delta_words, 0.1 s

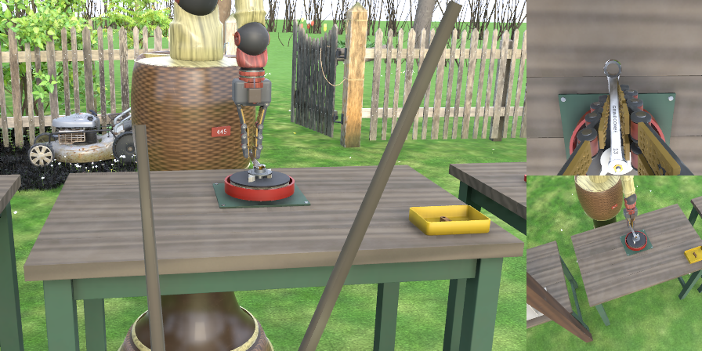R -24 368 1578, 0 100 0, 98 -1 19, 12. Base. Camera 455, 0 27 96, 100 -2 0

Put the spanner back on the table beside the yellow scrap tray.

R left 3 up 1 away 3 tipaway 0 close 12 B500500500
